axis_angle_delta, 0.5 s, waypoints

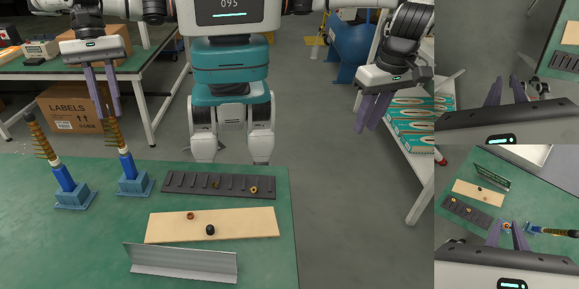R 467 -303 265, 39 8 -92, 20 -98 0, 28. L 457 324 177, -10 -3 -99, 21 -98 0, 26. Base. Camera 1028 -31 590, -79 -3 -62, 1 100 -6

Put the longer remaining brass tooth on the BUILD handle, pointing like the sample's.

right position: -2.1 0.1 1.1; gripper: 2.8
left position: 0.0 0.0 0.0
base: 0.0 0.0 0.0
